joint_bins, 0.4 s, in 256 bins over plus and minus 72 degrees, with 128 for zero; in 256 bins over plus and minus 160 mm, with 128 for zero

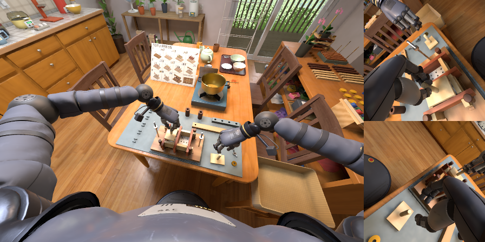R joints 55 63 -77 116 99 -57 -59, 373 -176 153, 0 0 -100, -18 98 0, 30, tips 14 24 124, 24 70 125, 7 69 125, -10 40 66, -22 40 59. L joints 77 44 -94 101 106 -53 -53, 458 90 178, 1 1 -100, 17 98 2, 3, tips 14 -37 124, 24 -53 125, 6 -57 125, -10 -43 56, -22 -42 51. Torso joints 749. Base. Camera 124 6 701, 59 5 -81, 8 -100 0

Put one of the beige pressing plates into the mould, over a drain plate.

128 128 128 128 128 128 128 81 128 128 128 128 128 128 128 128 128 128 128 128 128 128 128 129 127 124 133 115 132 138 0 128 128 128 128 128 128 128 128 128 128 128 128 128 128 128 128 128 128 128
